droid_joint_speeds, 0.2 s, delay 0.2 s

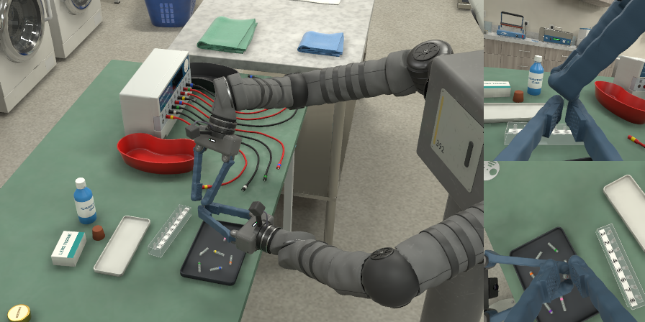R joints 61 35 -46 98 99 -106 39, 639 -148 164, 38 33 -87, 67 -74 0, 12. L joints 83 15 -120 92 -35 -52 -28, 633 -146 126, 67 -75 0, -75 -67 1, 4. Camera 819 1003 1130, -19 -78 -60, -97 24 -2

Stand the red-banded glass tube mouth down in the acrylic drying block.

[0.00, 0.00, 0.00, 0.00, 0.00, 0.00, 0.00, 0.95, 0.00, 0.00, 0.00, 0.00, 0.00, 0.00, -0.01, 0.84]
